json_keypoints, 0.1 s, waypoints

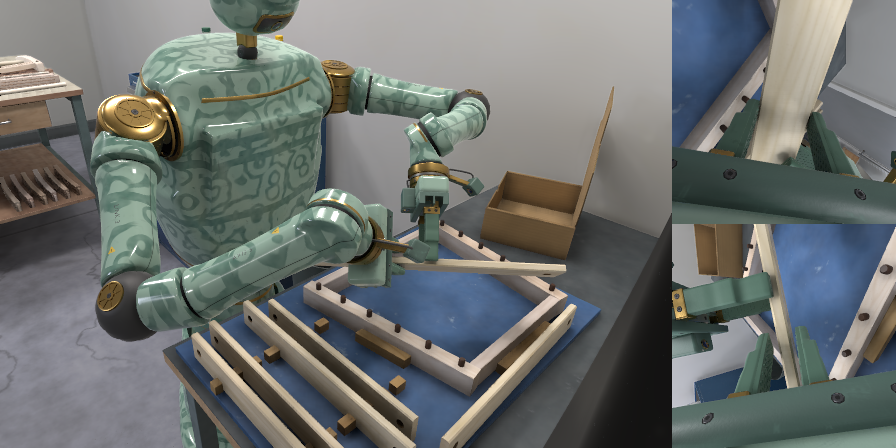R 505 -37 183, -6 78 -62, 46 -53 -71, 24. L 530 16 175, 46 -54 -71, 46 -54 71, 49. Base. Camera 867 -571 605, -59 64 -49, 72 69 2
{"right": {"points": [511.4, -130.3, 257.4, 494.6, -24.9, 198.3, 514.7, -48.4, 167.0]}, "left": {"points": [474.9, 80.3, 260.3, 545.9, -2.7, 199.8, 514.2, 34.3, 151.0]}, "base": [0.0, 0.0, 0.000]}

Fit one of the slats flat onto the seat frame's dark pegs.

{"right": {"points": [518.0, -143.6, 268.0, 501.4, -38.7, 208.0, 521.6, -62.4, 177.0]}, "left": {"points": [472.5, 83.1, 260.6, 540.6, 3.3, 195.6, 513.9, 34.2, 155.1]}, "base": [0.2, 0.3, -0.001]}
